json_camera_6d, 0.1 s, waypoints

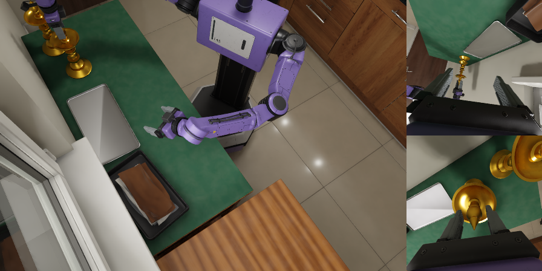R -594 -438 1328, -6 41 91, -28 -88 38, 52. L -175 -60 1195, -70 -21 68, -57 74 -36, 93. Base. Camera 1335, 7 -41 -91
{"right": {"position": [-0.594, -0.438, 1.328], "rotation": [-0.958, 0.230, -0.168, -0.279, -0.883, 0.378], "gripper": 0.052}, "left": {"position": [-0.175, -0.060, 1.195], "rotation": [0.424, 0.642, 0.639, -0.570, 0.737, -0.363], "gripper": 0.093}, "base": [0.000, 0.000, 0.000]}

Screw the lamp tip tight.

{"right": {"position": [-0.594, -0.437, 1.328], "rotation": [-0.961, 0.223, -0.166, -0.270, -0.886, 0.377], "gripper": 0.036}, "left": {"position": [-0.175, -0.060, 1.195], "rotation": [0.424, 0.642, 0.639, -0.570, 0.737, -0.363], "gripper": 0.093}, "base": [0.000, 0.000, 0.000]}
